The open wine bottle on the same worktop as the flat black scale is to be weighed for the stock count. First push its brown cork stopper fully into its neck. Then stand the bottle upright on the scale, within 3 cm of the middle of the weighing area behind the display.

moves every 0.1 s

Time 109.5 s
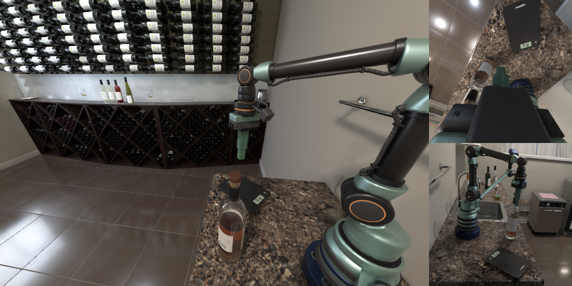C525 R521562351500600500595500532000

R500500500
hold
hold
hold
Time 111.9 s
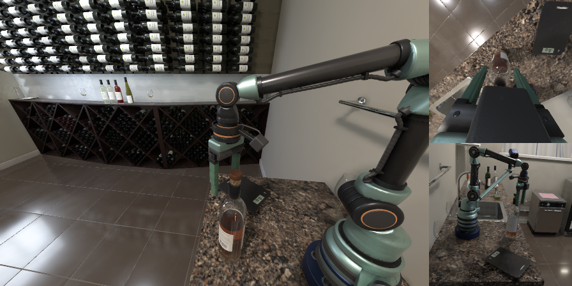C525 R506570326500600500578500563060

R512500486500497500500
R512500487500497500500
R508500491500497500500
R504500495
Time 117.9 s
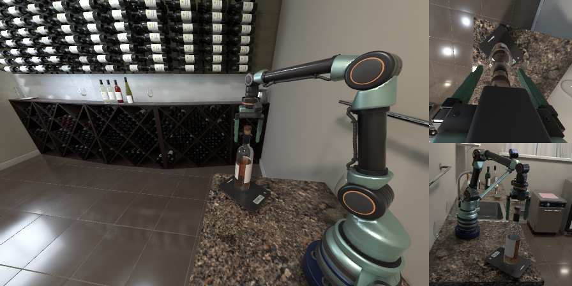C525 R535565389500600500600500495080

R499486472500495500500
R499480464500494500500
R499477461500493500500
R499478462500493500500
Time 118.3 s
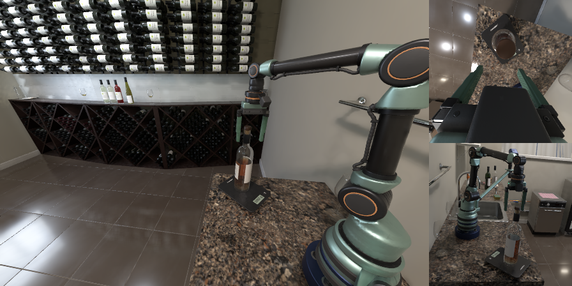C525 R534557375500600501600500503080

R499482470499494499500
R500488480499496499500
R500494490
R500499497500499500500
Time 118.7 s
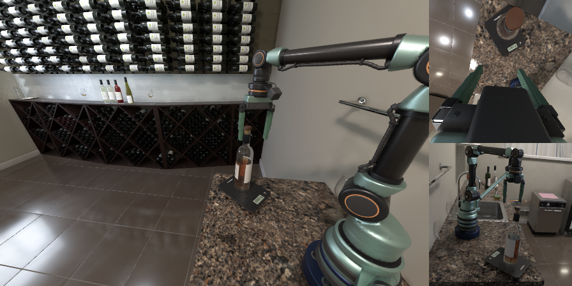C525 R534551366500600500600500510080

hold
hold
hold
hold
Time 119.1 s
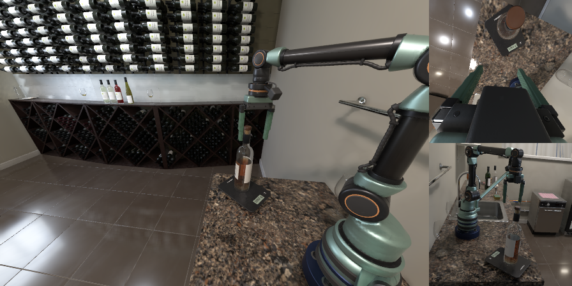C525 R533552366500600500599500510080

hold
hold
hold
hold
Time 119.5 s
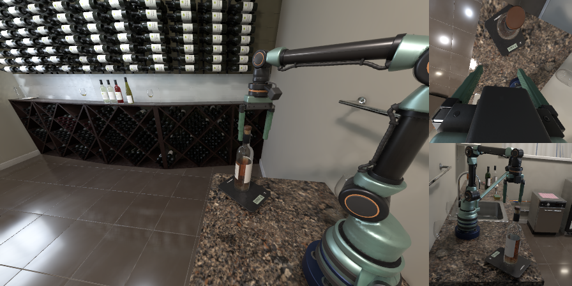C525 R533552366500600500599500510080

done
